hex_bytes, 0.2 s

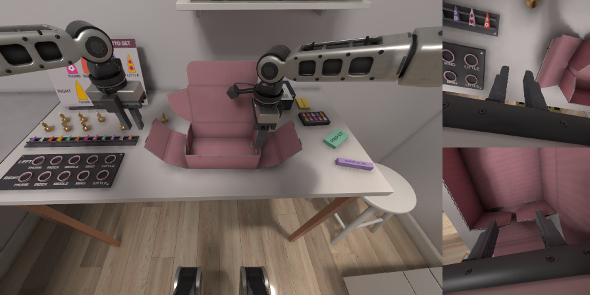R 111 370 363, 0 100 1, 0 -1 100, 59. L -246 328 360, 0 100 0, 100 0 0, 24. Base. Head 0 50. Camera 451, 0 77 64, 100 0 0

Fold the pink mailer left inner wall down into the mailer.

80080080080080080074E7FB80280E800800800C7F800800800800800
